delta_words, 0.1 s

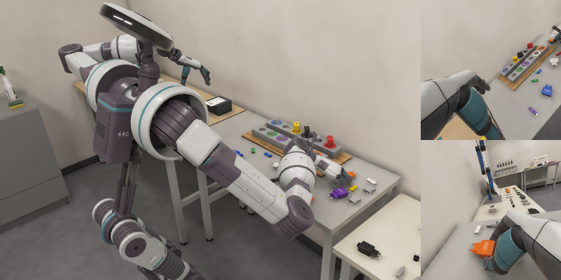R 492 987 1314, 63 71 32, 46 0 -89, 25, tips 21 26 153, 22 87 155, 9 54 93. L -142 682 1771, 0 100 0, -92 0 -39, 119, tips 22 14 152, 30 -130 154, 6 -130 154. Base. Camera 1008, -5 50 87, 100 9 0

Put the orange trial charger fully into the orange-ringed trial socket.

R right 0 close 16t502517496i503481495m500500497 L right 0 B500500500
